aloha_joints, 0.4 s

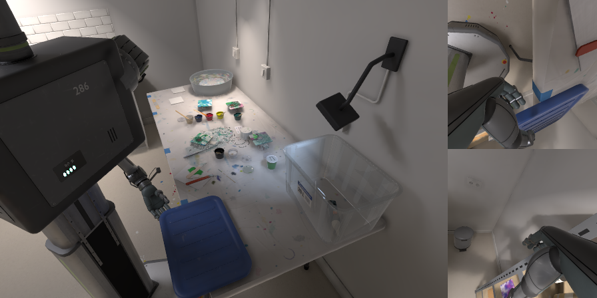R joints 43 93 134 -87 94 -124, 447 -409 684, 0 0 -100, 100 0 0, 114, tips 18 -13 147, 25 124 148, 5 125 149, -15 125 145, -33 123 122. L joints -51 7 68 141 -56 23, 36 276 15, 91 -37 21, -19 8 98, 58, tips 18 -17 148, 25 -93 149, 5 -94 149, -15 -94 145, -33 -96 130. Torso joints 924. Camera 624 -282 903, -36 71 -60, 91 41 -7
[-0.895, 0.128, 1.193, 2.453, -0.970, 0.398, 0.51, 0.018, -0.017, 0.148, 0.025, -0.093, 0.149, 0.005, -0.094, 0.149, -0.015, -0.094, 0.145, -0.033, -0.096, 0.130, 0.749, 1.626, 2.342, -1.519, 1.633, -2.165, 1.00, 0.018, -0.013, 0.147, 0.025, 0.124, 0.148, 0.005, 0.125, 0.149, -0.015, 0.125, 0.145, -0.033, 0.123, 0.122, 0.924]

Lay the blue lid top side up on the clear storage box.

[-0.878, 0.091, 1.276, 2.379, -0.884, 0.468, 0.51, 0.018, -0.017, 0.148, 0.025, -0.094, 0.149, 0.005, -0.094, 0.149, -0.015, -0.094, 0.145, -0.033, -0.096, 0.130, 0.752, 1.624, 2.343, -1.518, 1.636, -2.163, 1.00, 0.018, -0.013, 0.147, 0.025, 0.124, 0.148, 0.005, 0.125, 0.149, -0.015, 0.125, 0.145, -0.033, 0.123, 0.122, 0.924]
